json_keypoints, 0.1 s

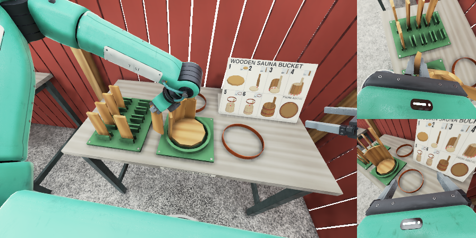R 496 -388 1064, 64 55 -54, 64 -77 -1, 110. L 502 158 1021, 23 59 -77, 91 -42 -6, 13. Base. Camera 131 11 1388, 66 10 -74, 15 -99 0
{"right": {"points": [418.4, -453.0, 1128.8, 454.1, -337.7, 1065.3, 537.3, -437.5, 1063.7]}, "left": {"points": [475.1, 86.4, 1113.5, 517.0, 150.9, 1019.9, 487.5, 164.6, 1021.8]}, "base": [0.0, 0.0, 0.000]}

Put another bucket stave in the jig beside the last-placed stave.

{"right": {"points": [417.8, -453.4, 1128.7, 453.6, -337.9, 1065.2, 536.8, -437.8, 1063.6]}, "left": {"points": [452.9, 47.3, 1112.6, 496.2, 110.0, 1019.4, 479.1, 120.4, 1020.6]}, "base": [0.0, 0.2, 0.000]}
